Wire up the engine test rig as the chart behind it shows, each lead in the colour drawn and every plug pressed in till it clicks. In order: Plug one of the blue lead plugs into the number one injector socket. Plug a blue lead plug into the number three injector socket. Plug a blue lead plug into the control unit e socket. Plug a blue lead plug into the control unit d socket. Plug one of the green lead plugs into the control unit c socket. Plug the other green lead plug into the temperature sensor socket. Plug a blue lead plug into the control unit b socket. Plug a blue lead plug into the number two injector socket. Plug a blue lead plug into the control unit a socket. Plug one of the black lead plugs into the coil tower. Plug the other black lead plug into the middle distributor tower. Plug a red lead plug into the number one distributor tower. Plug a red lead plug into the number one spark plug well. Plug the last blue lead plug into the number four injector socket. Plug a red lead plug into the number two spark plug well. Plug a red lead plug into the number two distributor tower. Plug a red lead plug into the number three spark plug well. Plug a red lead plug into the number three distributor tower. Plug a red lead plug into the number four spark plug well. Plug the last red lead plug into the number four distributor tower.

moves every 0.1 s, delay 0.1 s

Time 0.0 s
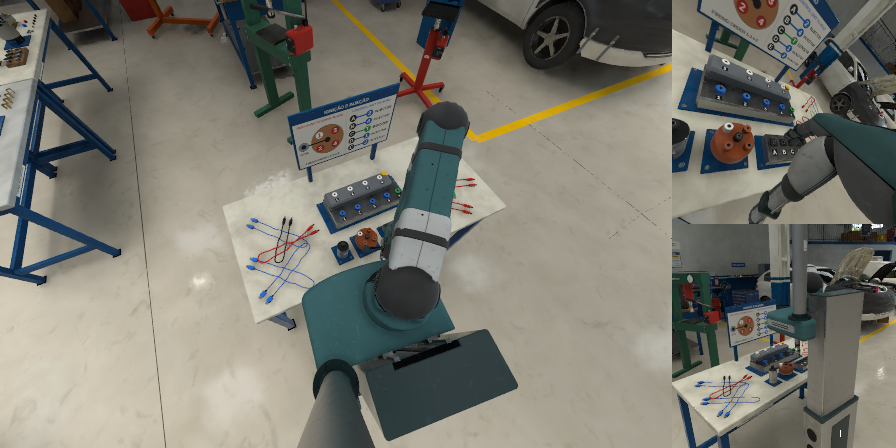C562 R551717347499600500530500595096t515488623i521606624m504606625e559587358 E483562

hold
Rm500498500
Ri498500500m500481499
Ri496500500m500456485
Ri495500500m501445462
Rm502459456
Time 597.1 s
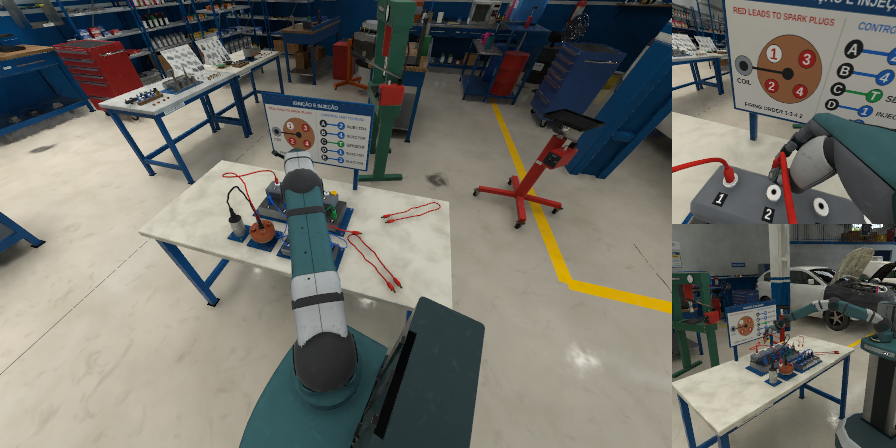C546 R452653487451584525542498591003t514533624i517558625m507545563e483583364 E439546

hold
hold
hold
hold
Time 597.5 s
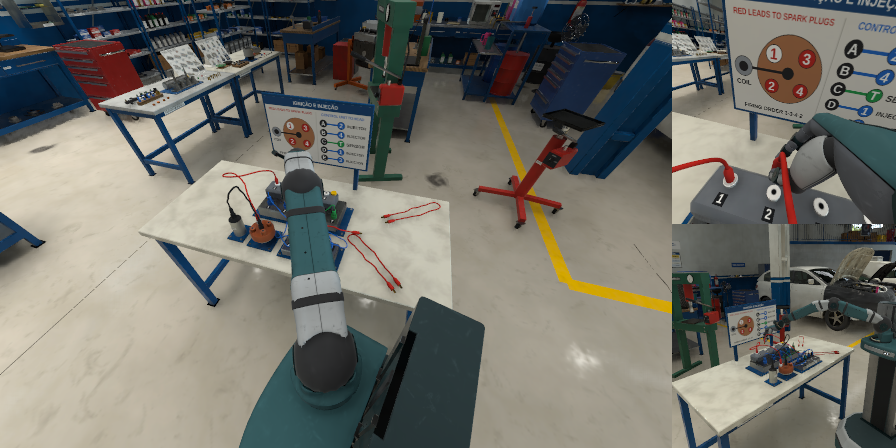C546 R452653487451584525542498591003t514533624i517558625m507545563e483583364 E439546

hold
hold
hold
hold
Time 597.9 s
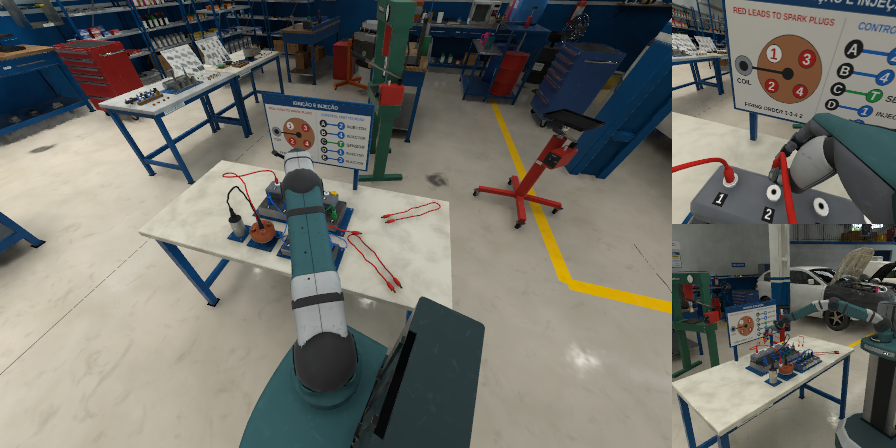C546 R452653487451584525542498591003t514533624i517558625m507545563e483583364 E439546

hold
hold
hold
hold
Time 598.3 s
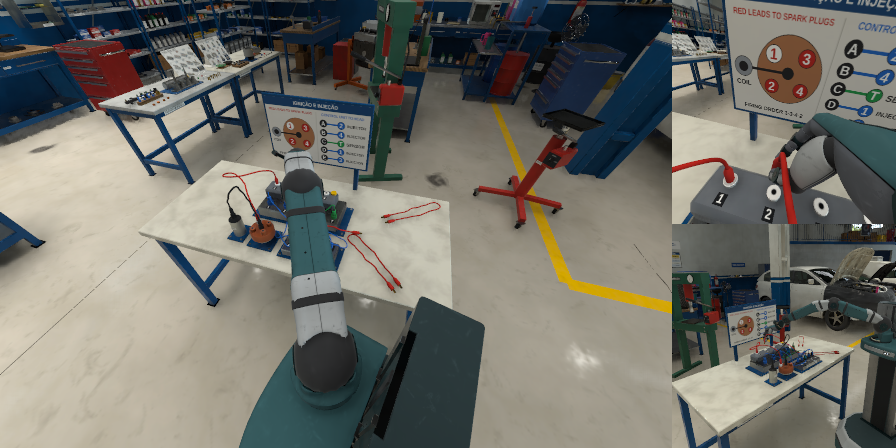C546 R452653487451584525542498591003t514533624i517558625m507545563e483583364 E439546

hold
hold
hold
hold
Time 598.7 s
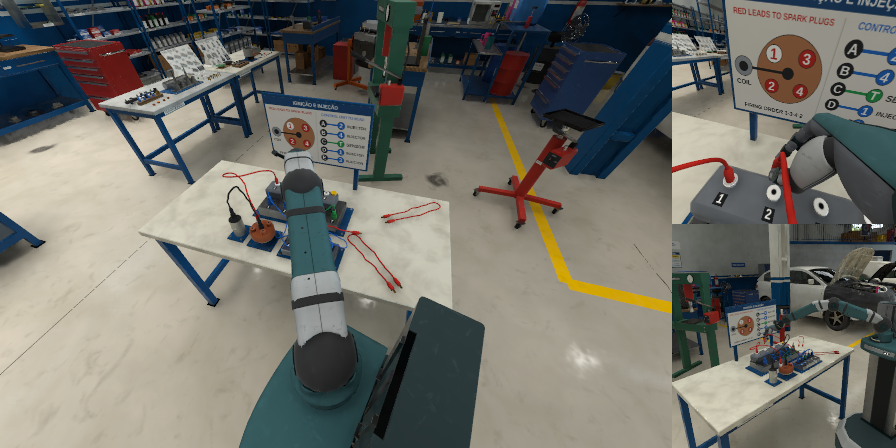C546 R452653487451584525542498591003t514533624i517558625m507545563e483583364 E439546

hold
hold
hold
hold
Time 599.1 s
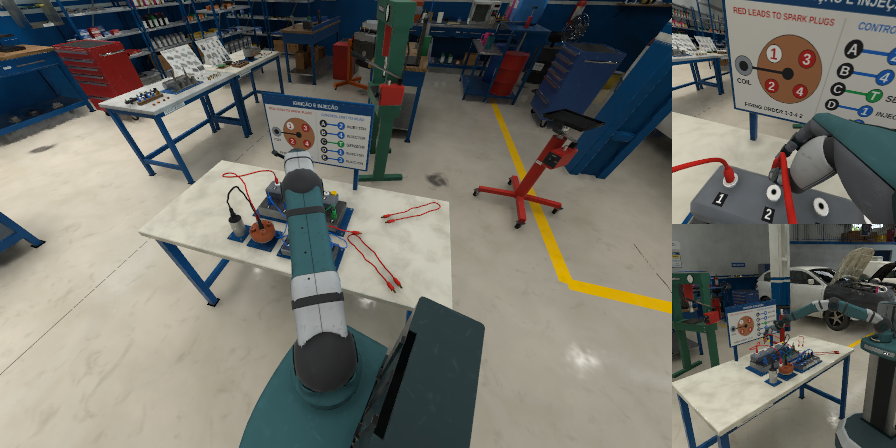C546 R452653487451584525542498591003t514533624i517558625m507545563e483583364 E439546

hold
hold
hold
hold
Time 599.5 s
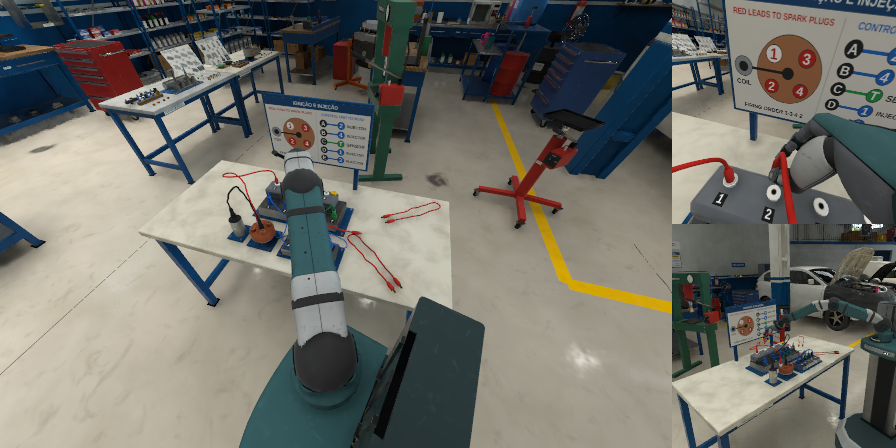C546 R452653487451584525542498591003t514533624i517558625m507545563e483583364 E439546

hold
hold
hold
hold
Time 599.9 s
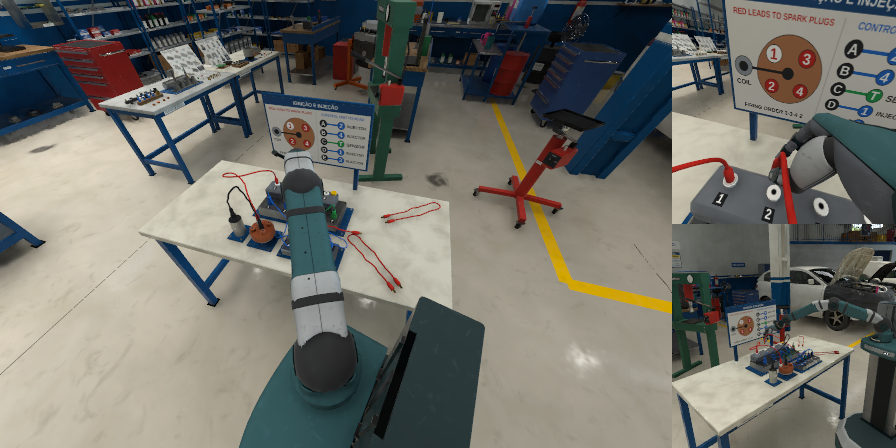C546 R452653487451584525542498591003t514533624i517558625m507545563e483583364 E439546

hold
hold
R500500501495500499500
R500499502491501499500
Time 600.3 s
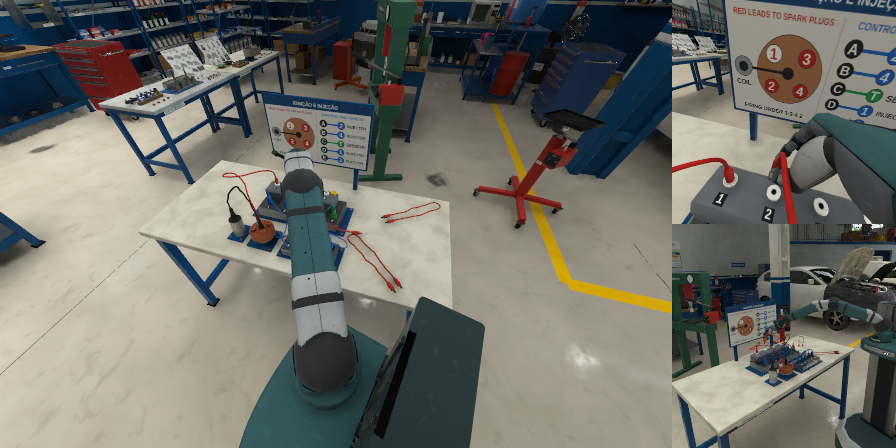C546 R452653487451584524542498591003t514533624i517558625m507545563e483583364 E439546

R500499503488501499500
R500499502489501499500
R500499501493500499500
R500499500497500499500
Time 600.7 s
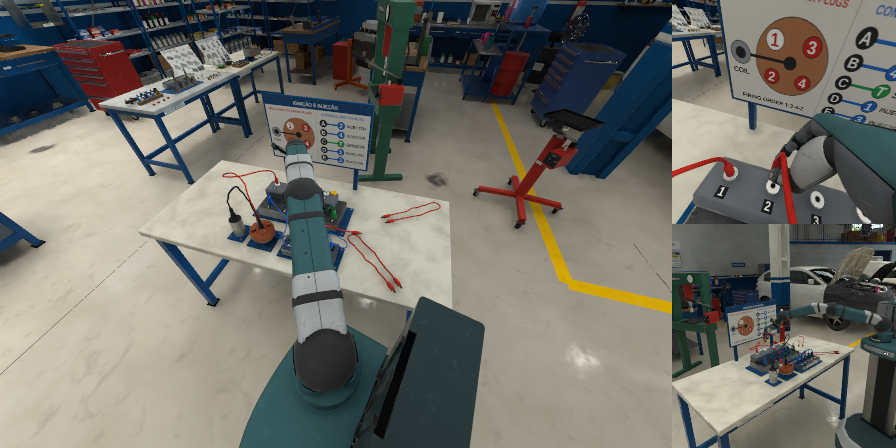C546 R452653487453588511543512589003t514533624i517558625m507545563e483594368 E439546

hold
hold
hold
hold
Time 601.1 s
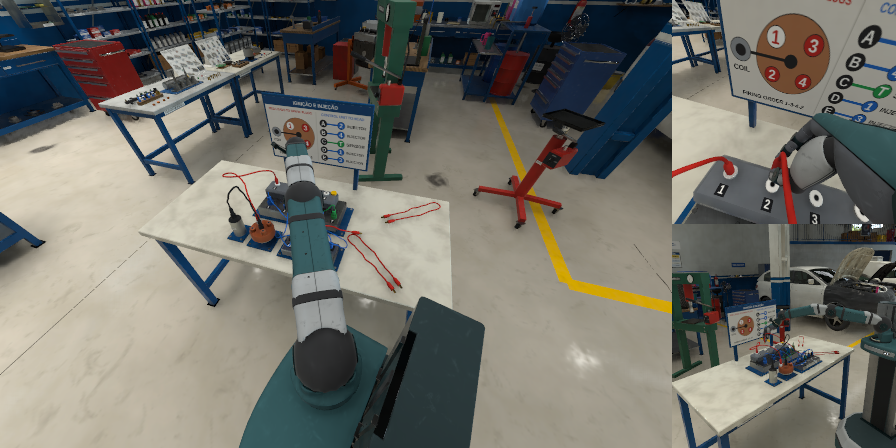C546 R452653487453588510543512589003t514533624i517558625m507545563e483595368 E439546

hold
hold
hold
hold
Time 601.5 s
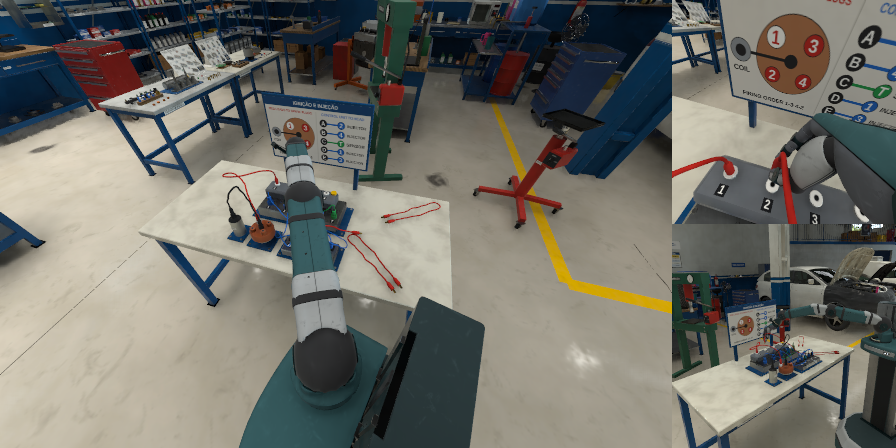C546 R452653487453588510543512589003t514533624i517558625m507545563e483595368 E439546

hold
hold
hold
hold
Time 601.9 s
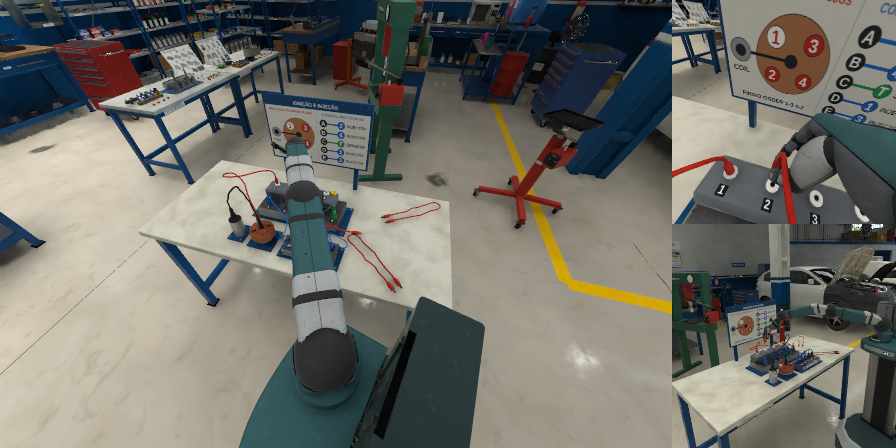C546 R452653487453588510543512589003t514533624i517558625m507545563e483595368 E439546

hold
hold
hold
hold
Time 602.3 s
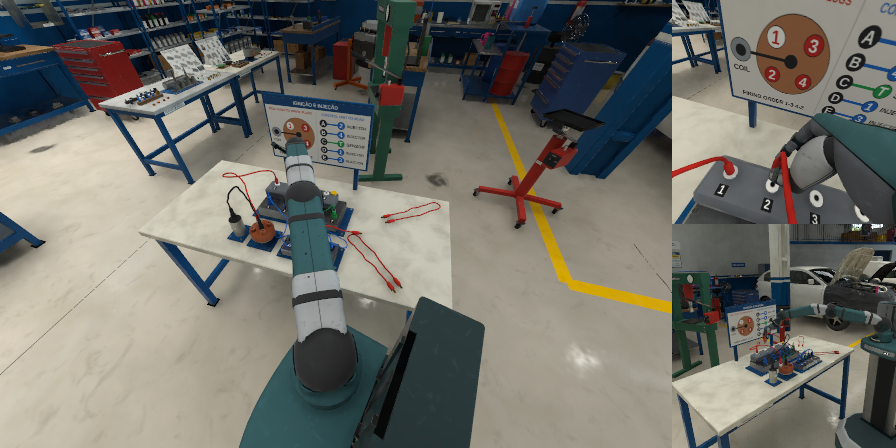C546 R452653487453588510543512589003t514533624i517558625m507545563e483595368 E439546

hold
hold
hold
hold
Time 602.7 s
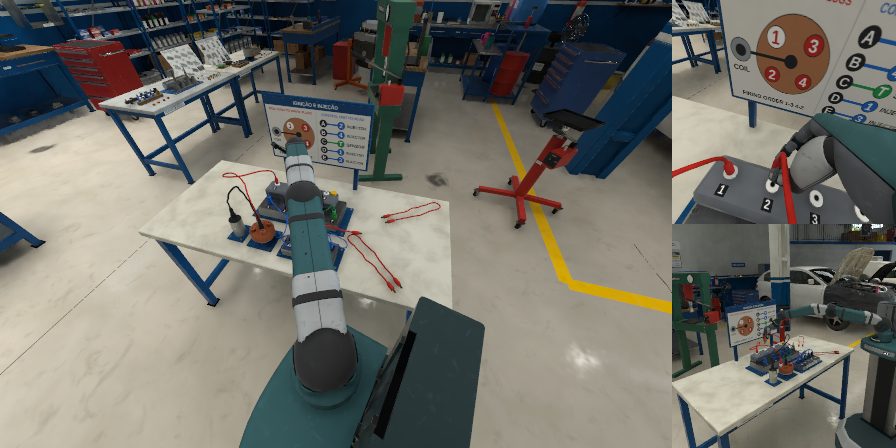C546 R452653487453588510543512589003t514533624i517558625m507545563e483595368 E439546

hold
hold
hold
hold
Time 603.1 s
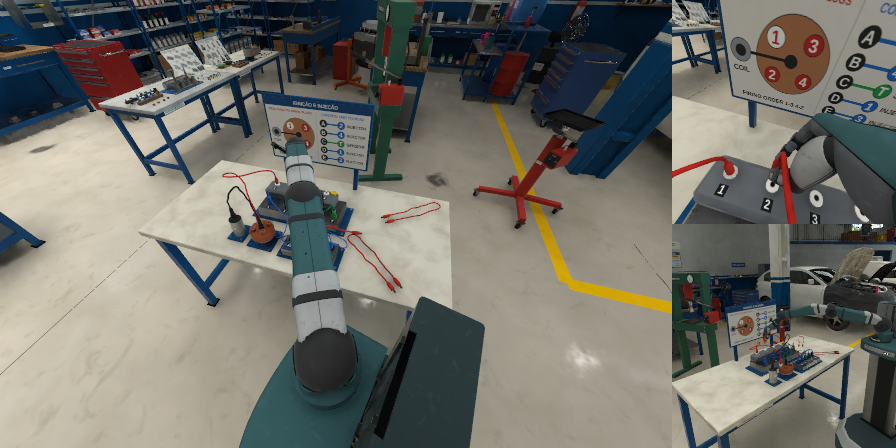C546 R452653487453588510543512589003t514533624i517558625m507545563e483595368 E439546

hold
hold
hold
hold
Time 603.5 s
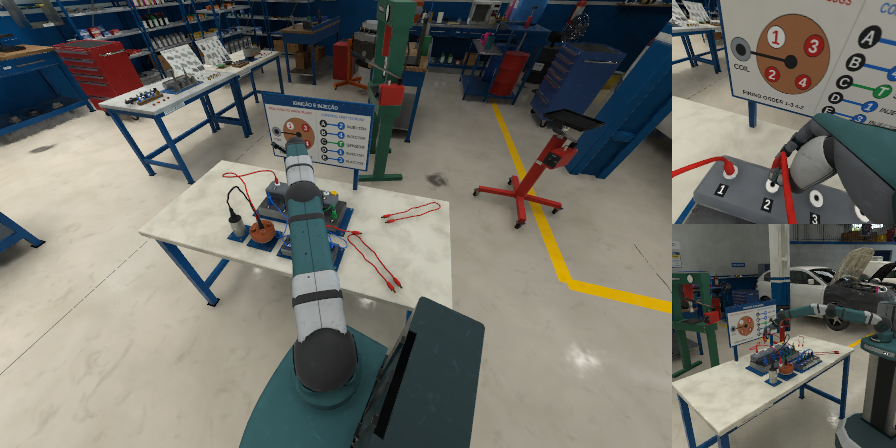C546 R452653487453588510543512589003t514533624i517558625m507545563e483595368 E439546

hold
hold
hold
hold
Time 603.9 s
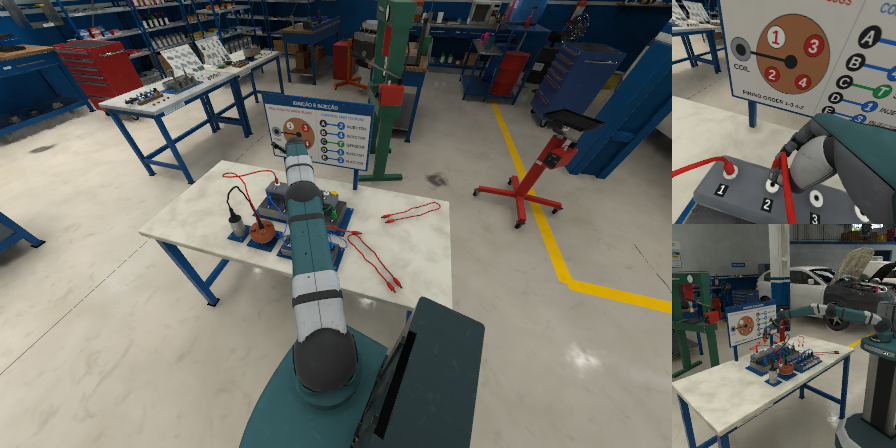C546 R452653487453588510543512589003t514533624i517558625m507545563e483595368 E439546

hold
hold
hold
hold
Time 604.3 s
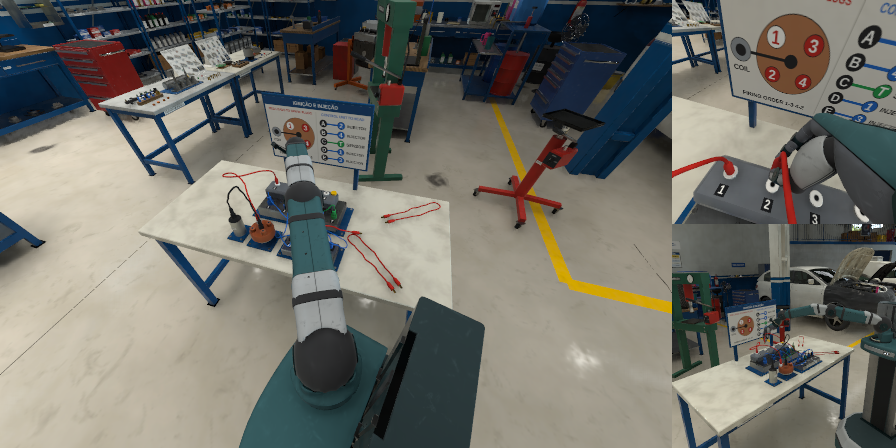C546 R452653487453588510543512589003t514533624i517558625m507545563e483595368 E439546

hold
hold
hold
hold
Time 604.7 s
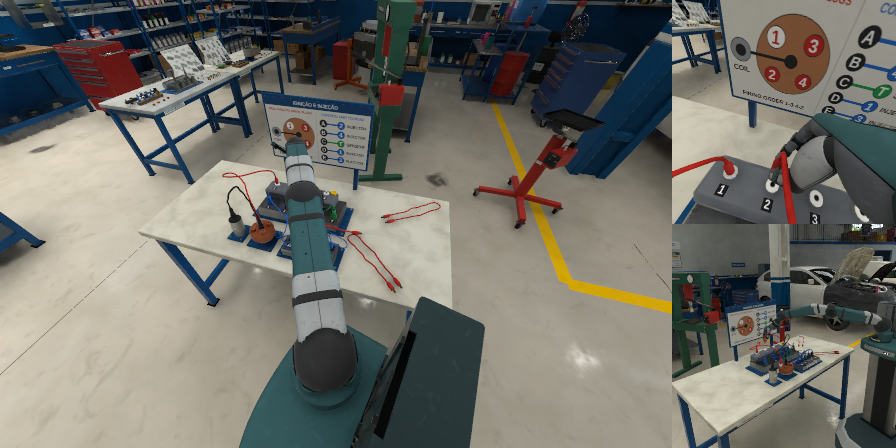C546 R452653487453588510543512589003t514533624i517558625m507545563e483595368 E439546

hold
hold
hold
hold
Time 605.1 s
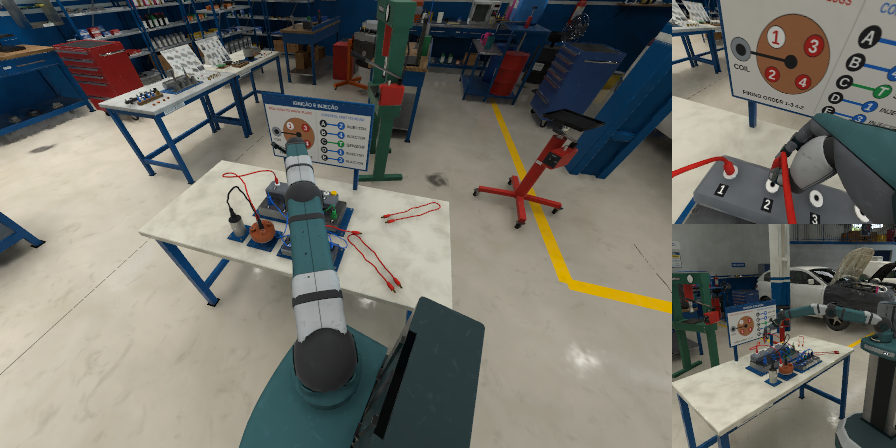C546 R452653487453588510543512589003t514533624i517558625m507545563e483595368 E439546

hold
hold
hold
hold
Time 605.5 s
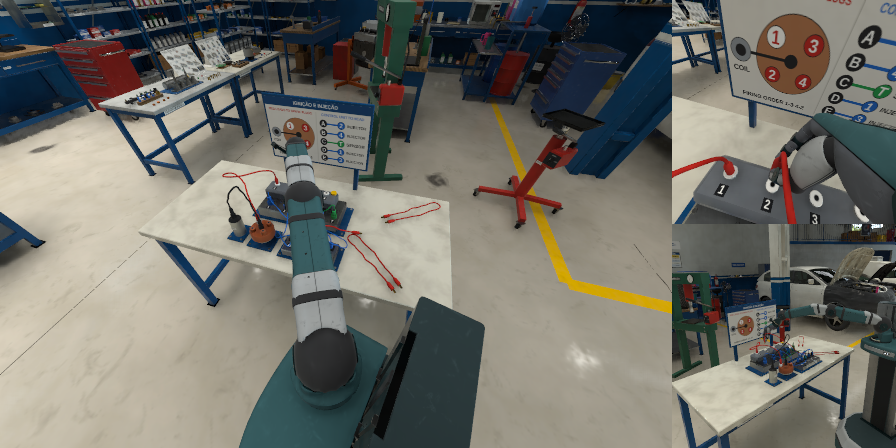C546 R452653487453588510543512589003t514533624i517558625m507545563e483595368 E439546

hold
hold
hold
R501509500
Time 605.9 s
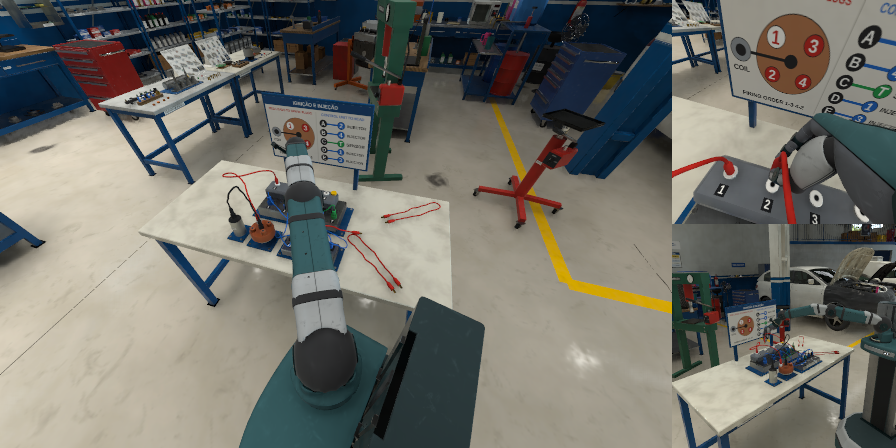C546 R452653487453588510543512589003t514533624i517558625m507545563e483595368 E439546

R501519500
R502526499
R501524499
R501516500
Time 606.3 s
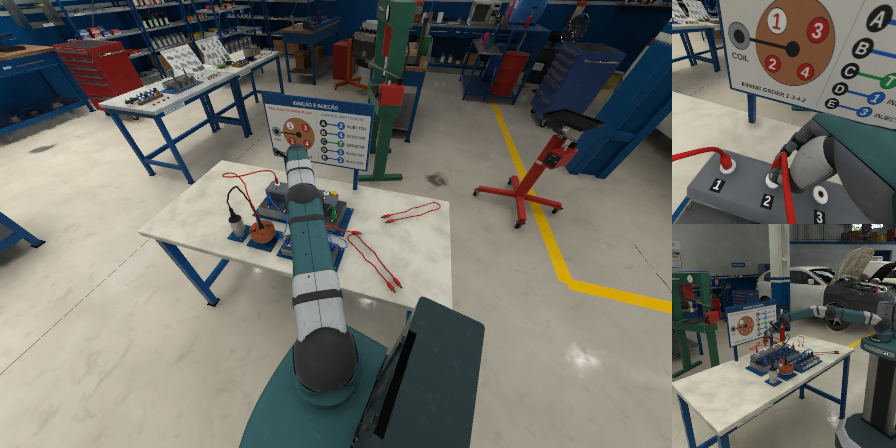C546 R453661487454588510543512589003t514533624i517558625m507545563e483597368 E439546

R500509500
R501506500
R500504500
R500504500
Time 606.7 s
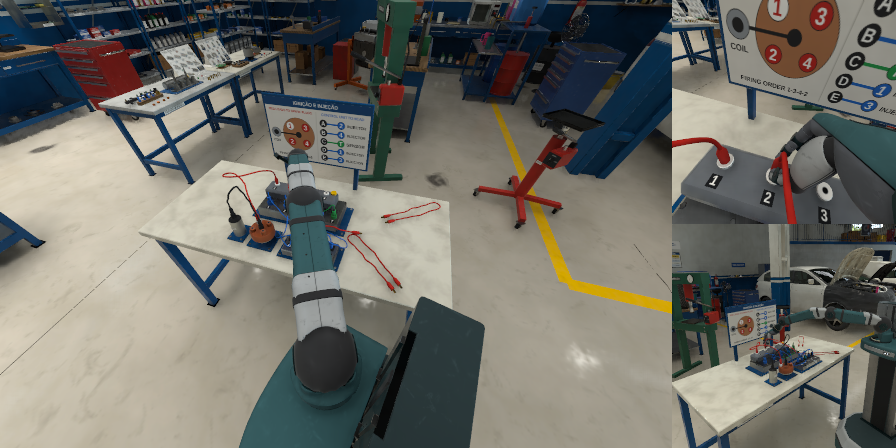C546 R453665487454588510543512589003t514533624i517558625m507545563e483600369 E439546

R500504500
R500505500
R500505500
hold
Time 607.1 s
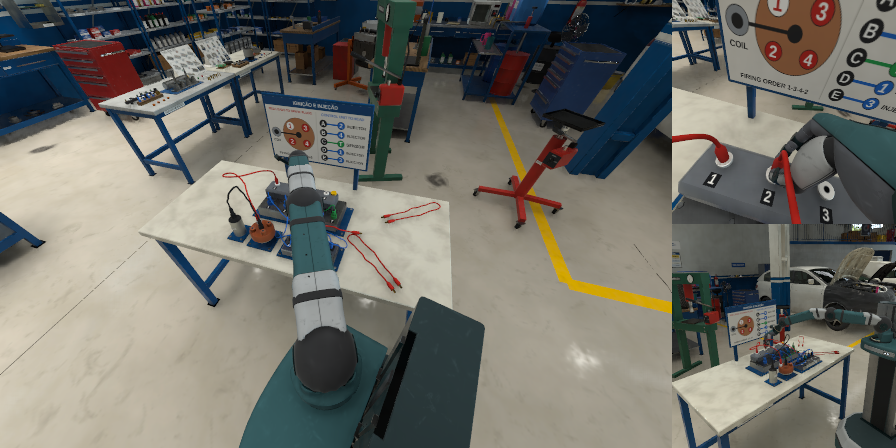C546 R453666487453588511543512589003t514533624i517557625m507545563e483600369 E439546

hold
hold
R498502500499496497500t504525490i504476489
R497502500499493495500t505530487i505471485
R497504500499494496500t505531487
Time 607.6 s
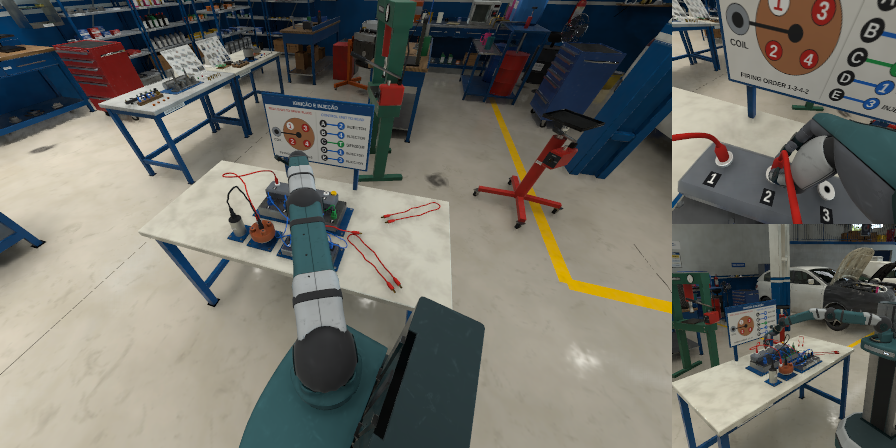C546 R452666488455589509541511591003t514533624i516557625m507545563e482603370 E439546

R498507500i506471485
R499509499t505531486
R500508499
R500509499499500500500
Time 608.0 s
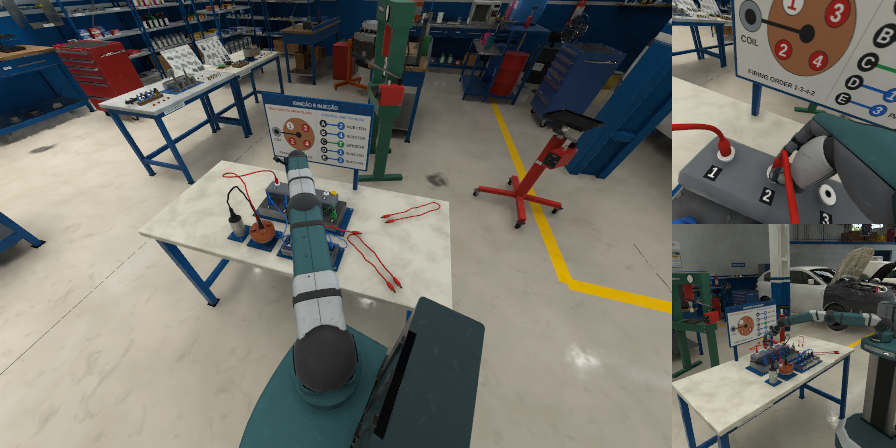C546 R452667488458590507538510592003t514534624i516557625m507545563e482606370 E439546

R500511499
R500513499
R500514499
R500514499
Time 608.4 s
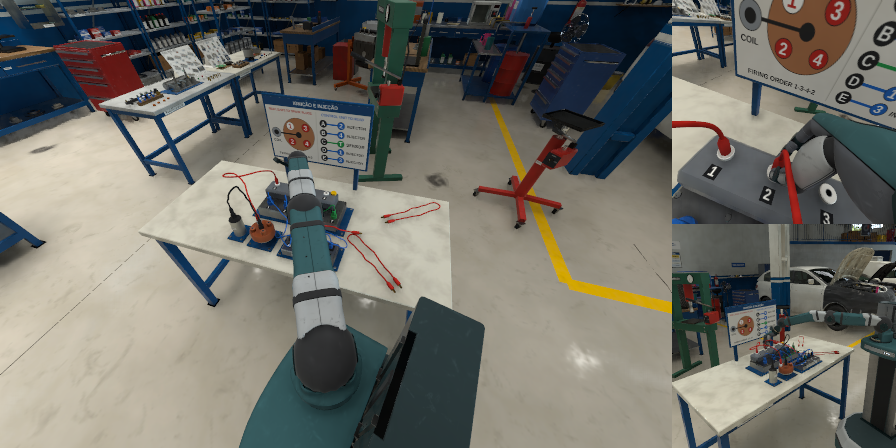C546 R452669488457590507538510592002t514534624i516557625m507545563e482607370 E439546

R500514498
R500516499
R500518498
R500518498
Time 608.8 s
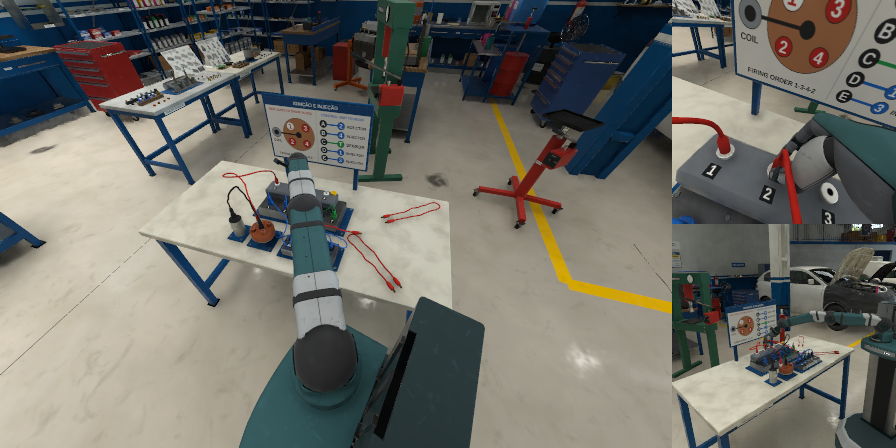C546 R452669488457590508538510592002t514533624i516557625m507545563e482607371 E439546

hold
hold
R500509499499500500500t502516495i503484494
R499502500500500500500t499500500i500499500
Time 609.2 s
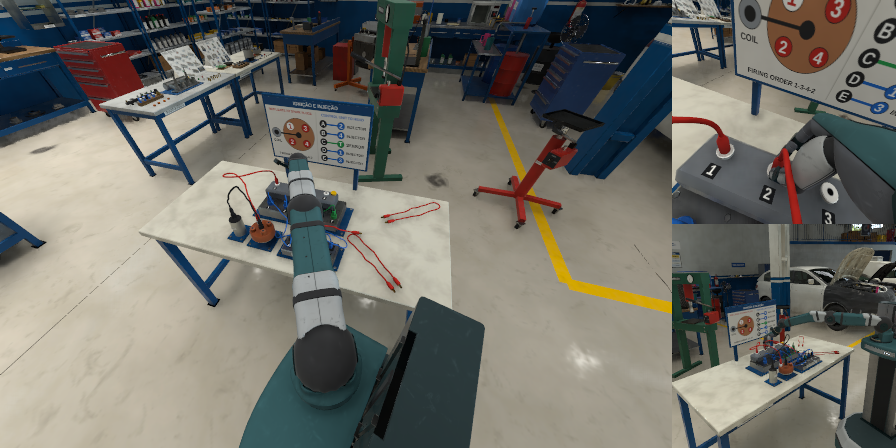C546 R452669488457590508538509592002t514534624i516557625m507545563e482607371 E439546

R499501500t500498500i499502500
R499501500t500496500i499504500
Ri500504500
Ri500503500
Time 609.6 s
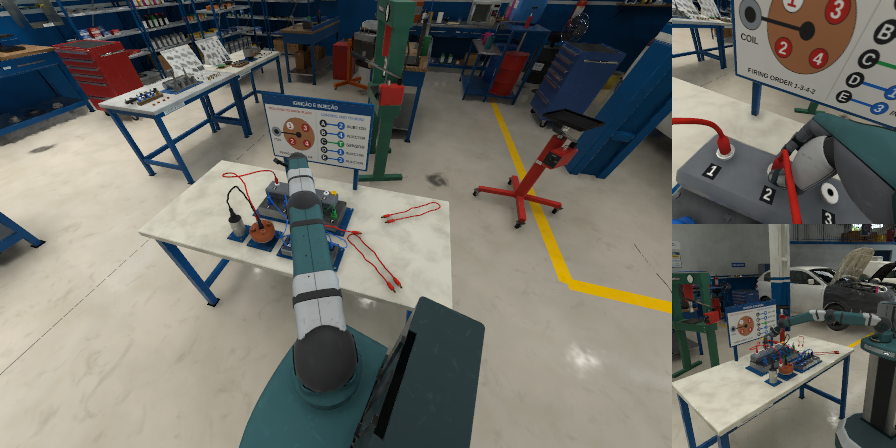C546 R452669487457590508538509592007t514531624i516560625m507545563e482604369 E439546

R501497500i499502500m500500502
R503491499i499502500m500501504
R505478499500501500500i499502500m500500505
R507465498t501500500m500499508
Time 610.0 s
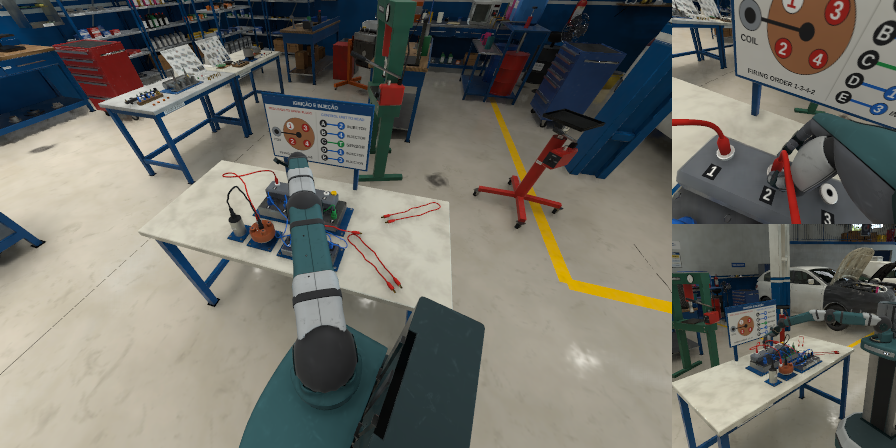C546 R453668487457590508538509592010t514529624i516563625m507545565e483603369 E439546

R507457498
R506459499m499499504
R503474499m499500502
Rm500500502
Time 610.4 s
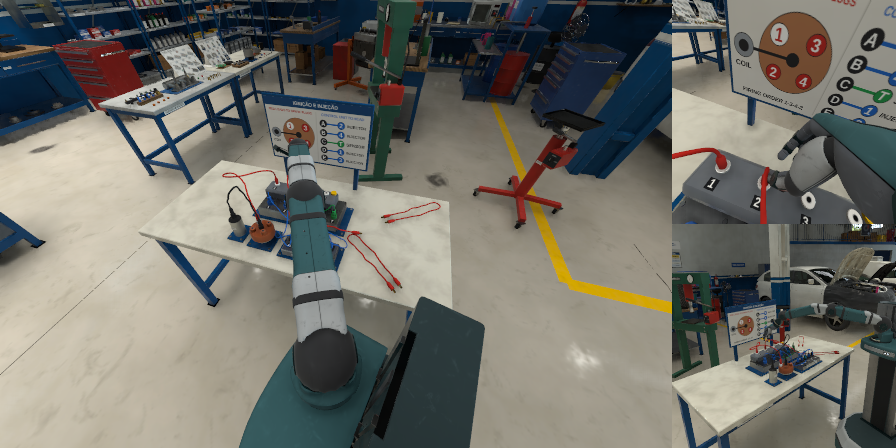C546 R455651487458590509539509592010t515529624i515565625m506544572e484592367 E439546

hold
R500500500500500500500m500500501
R503499498t500498500i500502500
R518497487500497496500
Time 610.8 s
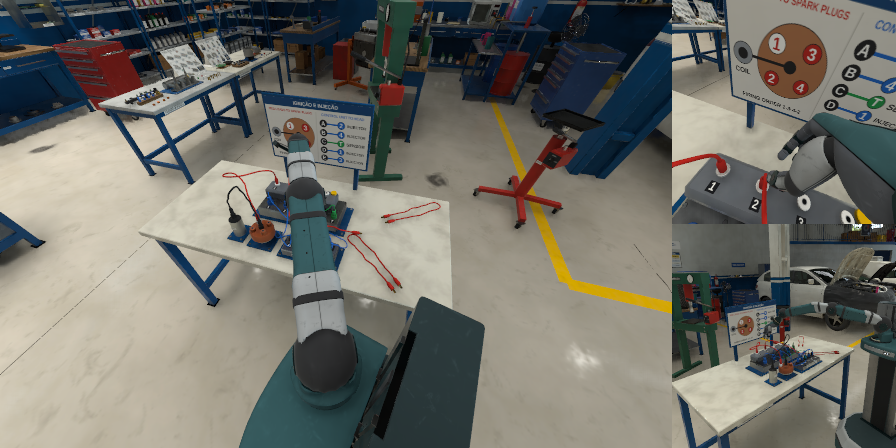C546 R456650487458590509539509592010t515529624i515565625m506544574e484591367 E439546

R535495473501494492500
R549495463501492489500
R554500459500492488500
R556506458499491487500
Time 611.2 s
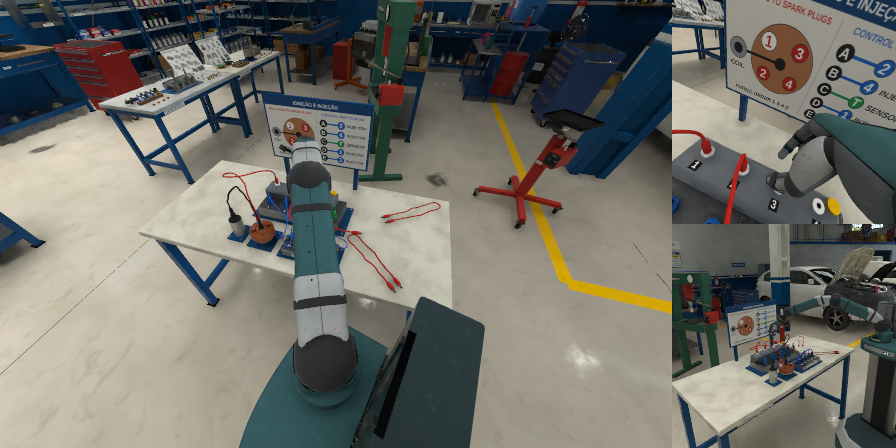C546 R468649478466594508533504594013t515527624i515566625m506544574e489574361 E439546

R557507457499491486500
R558507457499491486500
R558509457498492487500
R556516459498493487500
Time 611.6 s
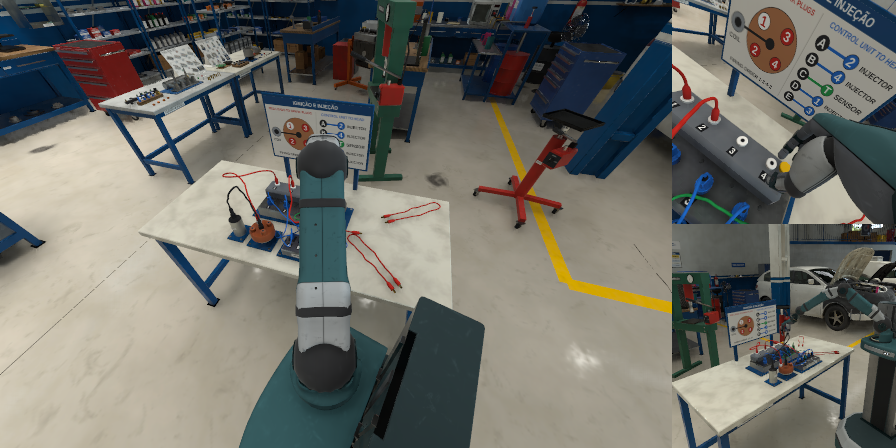C546 R494651458485599505521498598013t515527624i515566625m506544574e499556348 E439546

R554526461498493488500
R549537465498494489500
R543547469497495491500
R535548475497497492500
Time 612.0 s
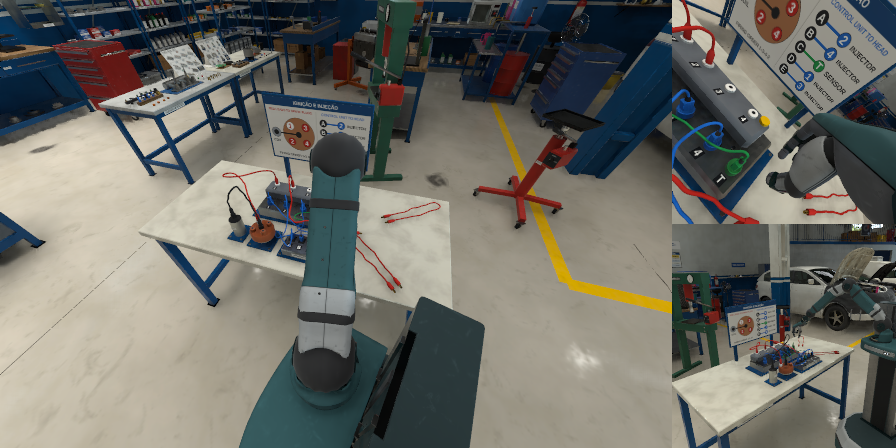C546 R515663442501600502512498599013t515527624i515566625m506544574e506555346 E439546

R528542480498497494500
R521532485499498496500
R515524489499499497500
R510515493
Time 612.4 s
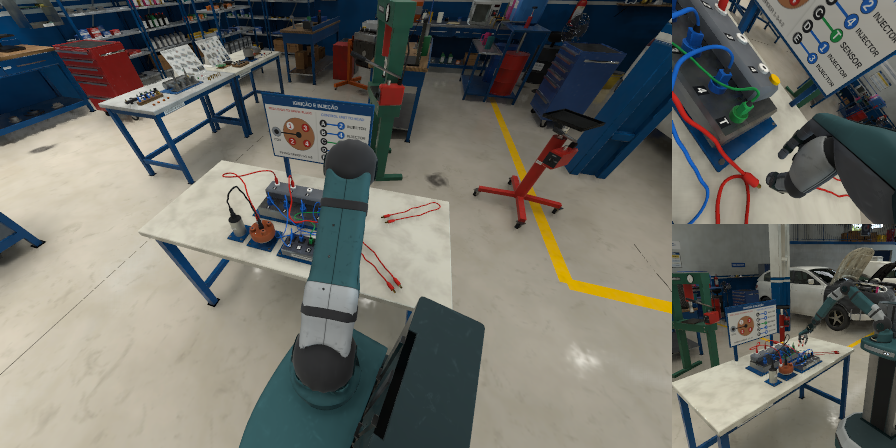C546 R525679434509600499508500600013t515527624i515566625m506544574e511560350 E439546

R505506497
hold
hold
R500502501500499499500
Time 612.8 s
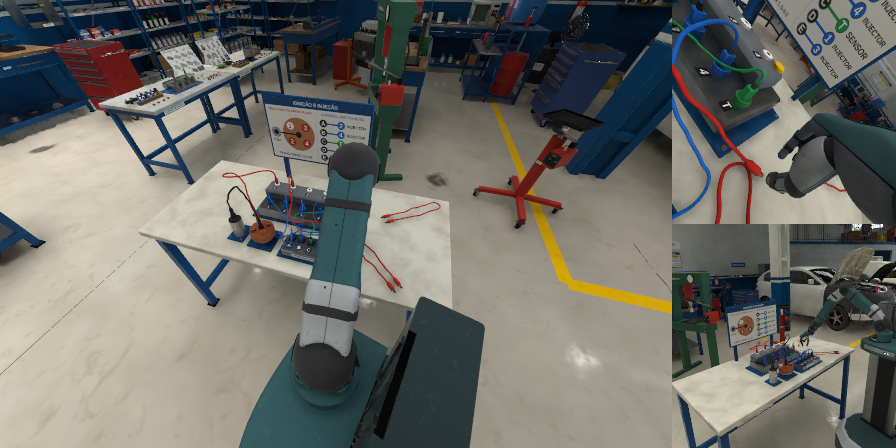C546 R527682433510600499508500600013t515527624i515566625m506544574e512560351 E439546

R498510502498494497500
R496518504495490494500
R495522506494487493500
R495523505494488494500
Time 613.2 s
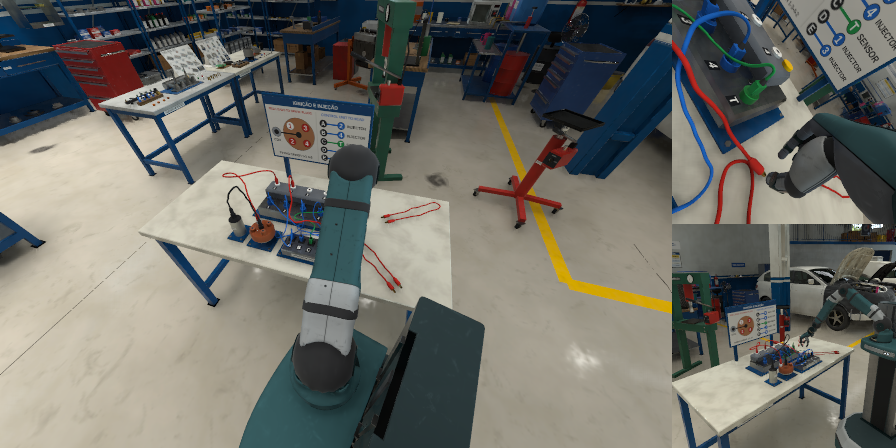C546 R526687434516599496499505600013t515527624i515566625m506544574e511565354 E439546

R496521503496491495500
R498519502498495497500
R500515501499498499500
R501512500
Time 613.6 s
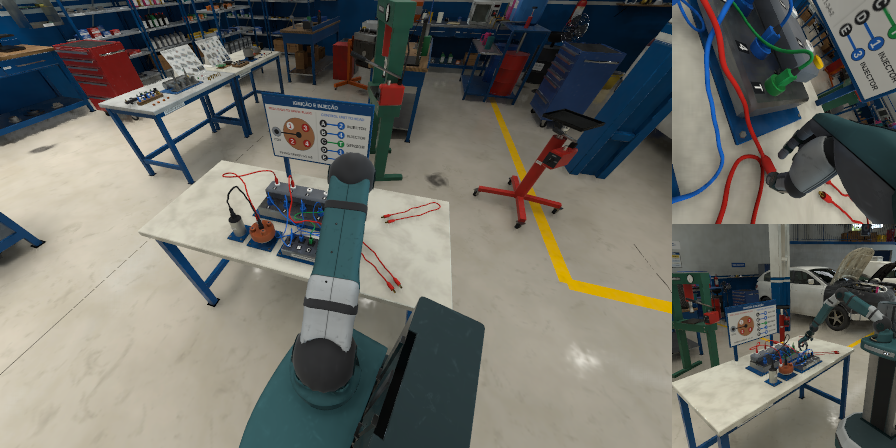C546 R525695435522597493488510599013t515527624i515566625m506544574e511571358 E439546

R501509499
R501508499
hold
hold
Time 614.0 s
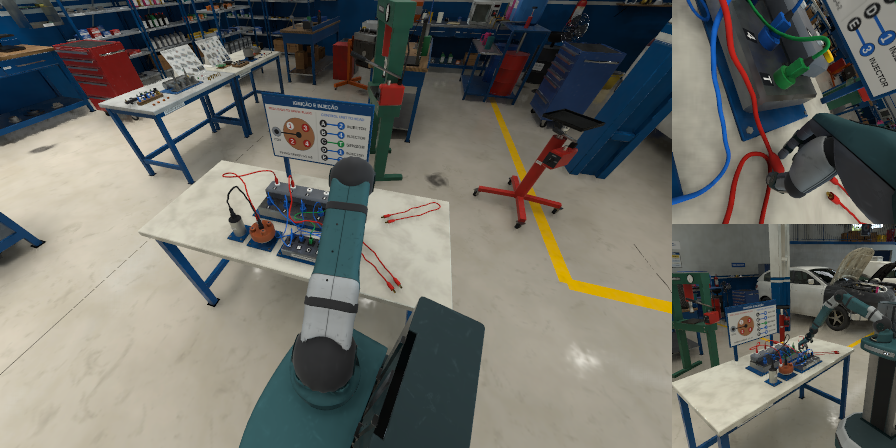C546 R526698435522597492488510599013t515527624i515566625m506544574e512573359 E439546

R500500500
hold
Rt500504500i500496500
hold
Rt500504500i500495500
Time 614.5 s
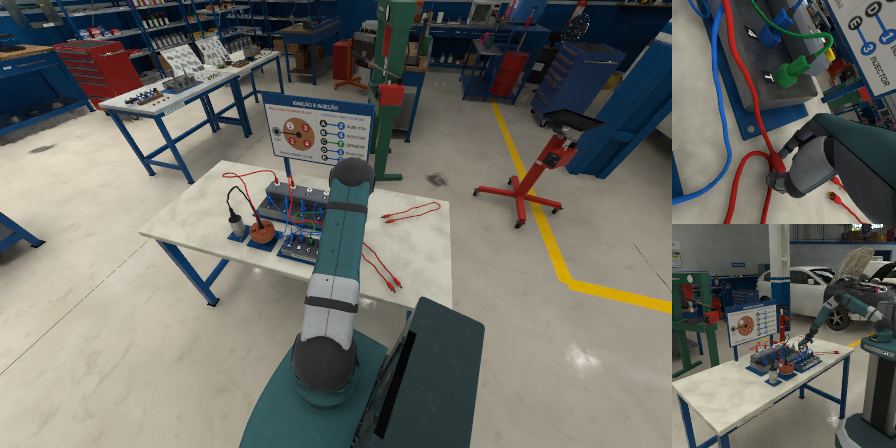C546 R526699435522597492488510599011t515529624i515565625m506544574e512573360 E439546

Rt500503500i500495500
Rt500503500i500495500
Rt500503500i501495500
Rt500502500i500497499
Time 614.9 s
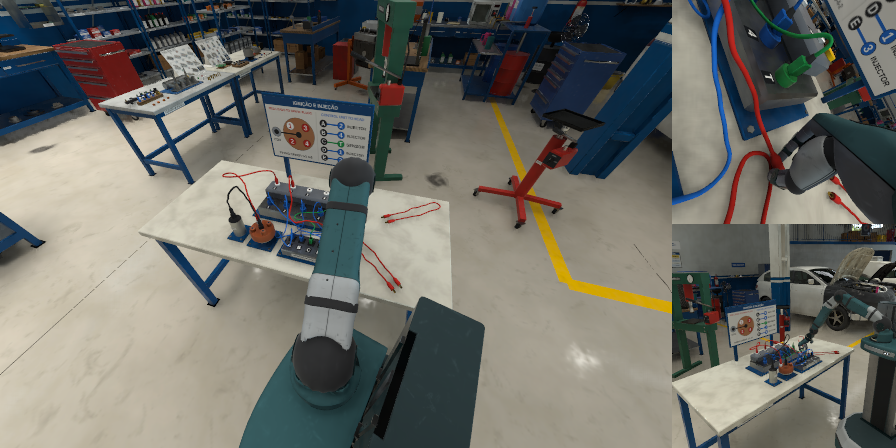C546 R526699435522597492488510599005t515532624i516560626m506544574e512573360 E439546

Rt501508498i502491497m500500498
Rt501515495i502486494m500500497
Rt502517494i503485494m500500497
Rt502517494i503484494m500500497
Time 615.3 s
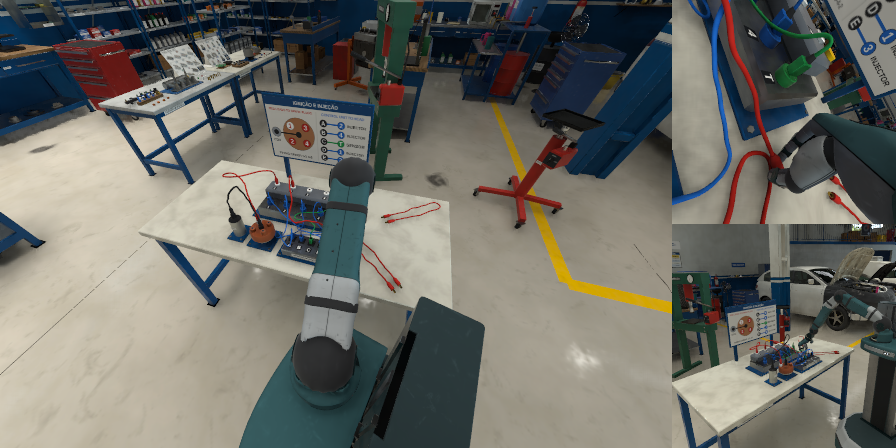C546 R526699435522597492488510599003t515533624i516558625m506544572e512573360 E439546

Rm500500497
Rt501516495i502484494m500500497
Rm500500497
hold
